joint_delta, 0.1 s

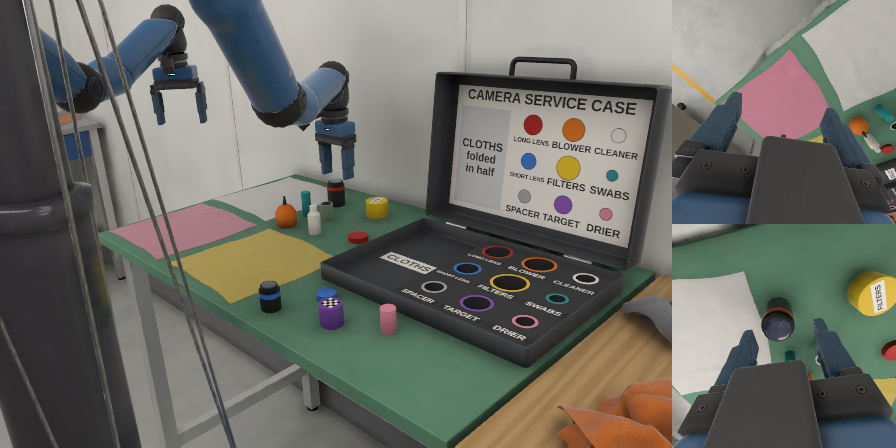R joints 12 33 63 0 -96 31, 615 -333 88, 0 0 -100, -69 -73 0, 67. L joints -18 42 74 0 -115 18, 623 38 231, 0 0 -100, 0 -100 0, 94. Torso joints 736. Base. Camera -799 -476 498, 93 10 -36, 9 -99 -6

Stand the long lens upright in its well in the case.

R495511447501541505495 L500500500500500500500 B500500500
